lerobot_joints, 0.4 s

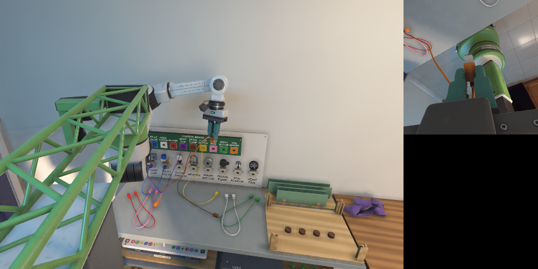R joints -5 108 78 98 -121 -104 -67, 578 -299 478, -17 11 -98, -53 -85 0, 15. Torso joints 536. Base. Camera -387 -212 930, 91 -4 -42, -4 -100 0
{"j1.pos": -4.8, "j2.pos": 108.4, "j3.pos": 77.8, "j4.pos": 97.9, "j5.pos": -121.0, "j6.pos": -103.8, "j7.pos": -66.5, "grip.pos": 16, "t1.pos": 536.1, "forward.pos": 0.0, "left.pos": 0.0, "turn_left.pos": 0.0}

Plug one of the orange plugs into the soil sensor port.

{"j1.pos": -4.6, "j2.pos": 108.6, "j3.pos": 77.7, "j4.pos": 97.3, "j5.pos": -121.3, "j6.pos": -104.2, "j7.pos": -66.7, "grip.pos": 0, "t1.pos": 536.1, "forward.pos": 0.1, "left.pos": 0.0, "turn_left.pos": 0.0}
